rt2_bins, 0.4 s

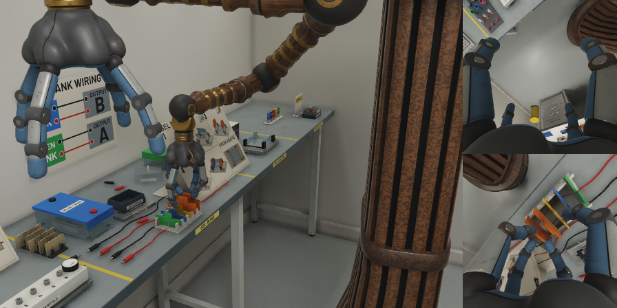R 536 -61 78, 0 0 -100, 98 -20 0, 30, tips 0 -23 179, 73 0 179, 0 26 179, -25 0 179. L 403 634 498, 0 0 -100, 0 -100 0, 195, tips 0 110 179, 110 0 179, 0 -110 179, -110 0 179. Base. Camera 29 1175 702, 26 -90 -35, -96 -27 -2

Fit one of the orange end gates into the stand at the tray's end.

0 128 128 131 128 128 128 237 128 132 127 128 128 128 127 126 128 128 128 128 128 128 128 128 128 128 0 128 128 128 128 128 128 128 128 128 128 128 128 128 128 128
